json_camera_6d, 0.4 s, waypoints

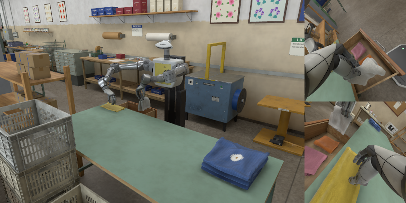R -414 10 2210, 3 95 32, 76 19 -62, 52, tips 13 17 134, 25 85 135, 6 85 135, -11 86 132. L -104 -35 2180, 14 96 22, 75 5 -66, 5, tips 16 -33 135, 24 -52 135, 6 -55 136, -11 -51 132. Base. Camera 1600, -1 -94 -33
{"right": {"position": [-0.414, 0.010, 2.210], "rotation": [0.650, -0.261, 0.713, 0.759, 0.187, -0.624], "gripper": 0.052, "thumb": [0.013, 0.017, 0.134], "index": [0.025, 0.085, 0.135], "middle": [0.006, 0.085, 0.135], "ring": [-0.011, 0.086, 0.132]}, "left": {"position": [-0.104, -0.035, 2.180], "rotation": [0.651, -0.258, 0.714, 0.747, 0.048, -0.663], "gripper": 0.005, "thumb": [0.016, -0.033, 0.135], "index": [0.024, -0.052, 0.135], "middle": [0.006, -0.055, 0.136], "ring": [-0.011, -0.051, 0.132]}, "base": [0.000, 0.000, 0.000]}

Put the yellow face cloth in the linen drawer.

{"right": {"position": [-0.415, 0.018, 2.211], "rotation": [0.649, -0.261, 0.714, 0.760, 0.186, -0.623], "gripper": 0.052, "thumb": [0.013, 0.017, 0.134], "index": [0.025, 0.085, 0.135], "middle": [0.006, 0.085, 0.135], "ring": [-0.011, 0.086, 0.132]}, "left": {"position": [-0.101, -0.030, 2.189], "rotation": [0.652, -0.260, 0.712, 0.744, 0.040, -0.667], "gripper": 0.000, "thumb": [0.020, -0.069, 0.120], "index": [0.020, -0.034, 0.126], "middle": [0.005, -0.043, 0.130], "ring": [-0.011, -0.051, 0.132]}, "base": [0.000, 0.000, 0.000]}
